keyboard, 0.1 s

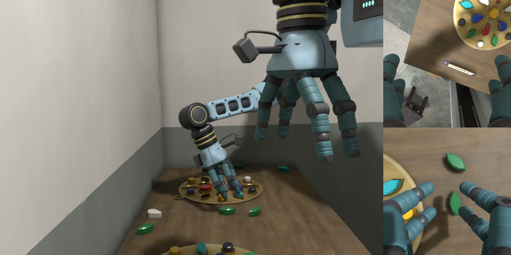R 94 307 866, 42 91 -6, -13 0 -99, 30, tips 19 -23 131, 19 23 131, -19 23 131, -19 -23 131. L 137 85 421, 0 100 0, -33 0 94, 112, tips 19 66 131, 19 -66 131, -19 -66 131, -19 66 131. Base. Camera 374, -1 15 99, 100 4 0

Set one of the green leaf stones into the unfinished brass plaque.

R> f3 s2 e1
